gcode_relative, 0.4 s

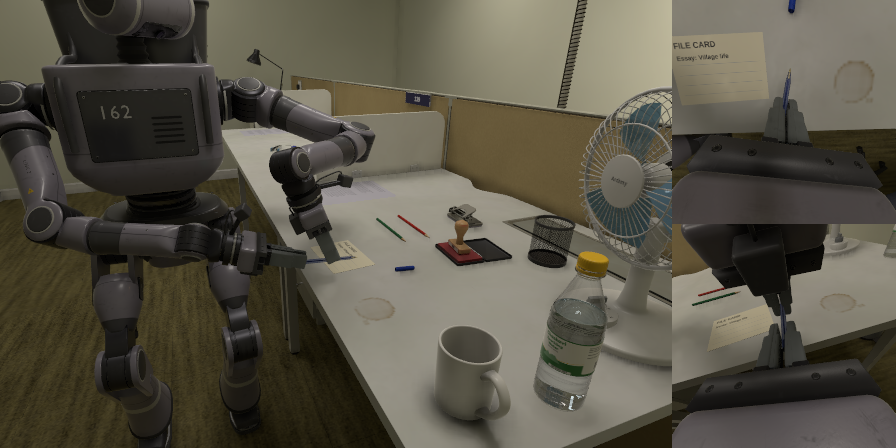R 419 275 56, 16 95 -27, 99 -17 0, 10. L 430 340 60, 6 37 -93, 98 -18 0, 7. Camera 1138 94 436, -87 31 -38, 34 94 -1

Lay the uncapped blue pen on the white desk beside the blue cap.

T1 G91 G1 X0.3 Y-0.2 Z-0.2 A0.0 B0.0 C0.0 S40.1
T2 G91 G1 X0.0 Y0.0 Z0.0 A0.0 B0.0 C0.0 S0.4
